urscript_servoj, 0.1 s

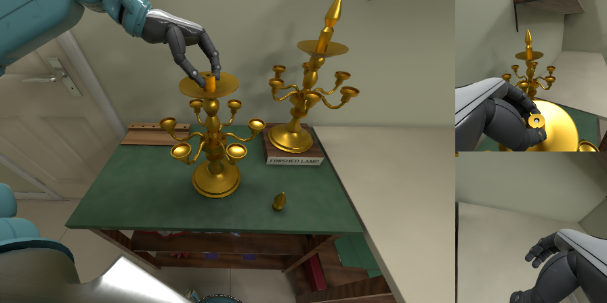R joints 128 76 -85 127 80 -95 75, 455 -332 294, 6 12 -99, 91 -41 0, 52, tips 15 13 124, 24 80 125, 6 80 125. L joints 126 73 -89 109 124 -61 29, 469 220 344, -19 -60 -78, -94 35 -4, 17, tips 16 -30 124, 23 -63 126, 6 -62 125. Torso joints 233. Base. Camera 172 34 487, 63 30 -72, 43 -90 0
servoj([2.2361, 1.3236, -1.4837, 2.2232, 1.3938, -1.6512, 1.3129]) # right
rq_move(116) # right
set_thumb([0.015, 0.013, 0.124]) # right
set_index([0.024, 0.080, 0.125]) # right
set_middle([0.006, 0.080, 0.125]) # right
servoj([2.1945, 1.2818, -1.5561, 1.9011, 2.1626, -1.0578, 0.5087]) # left
rq_move(209) # left
set_thumb([0.016, -0.030, 0.124]) # left
set_index([0.023, -0.063, 0.126]) # left
set_middle([0.006, -0.062, 0.125]) # left
set_torso([0.233])
set_base([0.000, 0.000, 0.0000])

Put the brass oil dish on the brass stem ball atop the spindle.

servoj([2.2356, 1.3257, -1.4841, 2.2257, 1.3933, -1.6506, 1.3134]) # right
set_index([0.024, 0.081, 0.125]) # right
servoj([2.2176, 1.3034, -1.6252, 1.9312, 2.1640, -1.0145, 0.4859]) # left
rq_move(249) # left
set_thumb([0.021, -0.063, 0.110]) # left
set_index([0.021, -0.044, 0.118]) # left
set_middle([0.005, -0.047, 0.118]) # left
